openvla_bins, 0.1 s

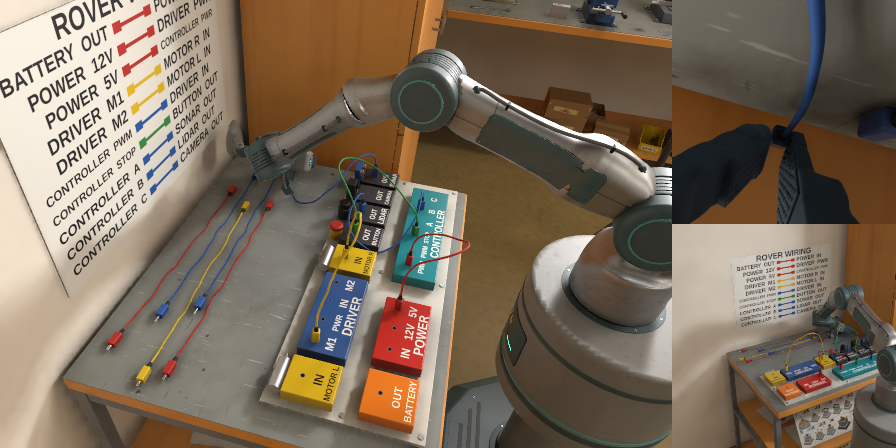R -93 -172 1270, 19 -16 97, -97 -20 16, 11. Base. Camera 726, 5 -76 -65

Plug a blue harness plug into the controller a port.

128 126 125 128 128 128 1 128 128 128
